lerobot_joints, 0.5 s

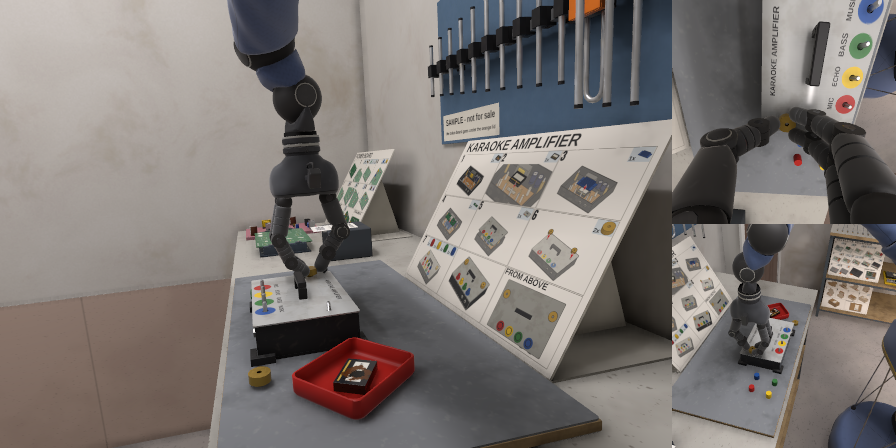R joints 127 18 -115 110 -66 28 15, 683 10 84, 0 0 -100, -97 26 0, 11, tips 0 -17 176, 15 16 178, -15 17 178. Torso joints 450. Base. Camera 419 -614 252, 45 88 -16, 88 -46 -7
{"j1.pos": 126.6, "j2.pos": 18.2, "j3.pos": -115.2, "j4.pos": 109.6, "j5.pos": -66.3, "j6.pos": 28.0, "j7.pos": 14.6, "grip.pos": 7, "thumb_x.pos": 0.0, "thumb_y.pos": -16.6, "thumb_z.pos": 176.3, "index_x.pos": 15.2, "index_y.pos": 15.9, "index_z.pos": 178.3, "middle_x.pos": -15.2, "middle_y.pos": 17.2, "middle_z.pos": 178.2, "t1.pos": 450.1, "forward.pos": 0.0, "left.pos": 0.0, "turn_left.pos": 0.0}

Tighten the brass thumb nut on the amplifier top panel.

{"j1.pos": 123.1, "j2.pos": 19.6, "j3.pos": -110.3, "j4.pos": 109.3, "j5.pos": -71.5, "j6.pos": 26.4, "j7.pos": 65.0, "grip.pos": 0, "thumb_x.pos": 0.0, "thumb_y.pos": -6.6, "thumb_z.pos": 172.3, "index_x.pos": 15.2, "index_y.pos": 6.7, "index_z.pos": 174.7, "middle_x.pos": -15.2, "middle_y.pos": 7.1, "middle_z.pos": 174.1, "t1.pos": 450.0, "forward.pos": 0.1, "left.pos": 0.1, "turn_left.pos": 0.0}
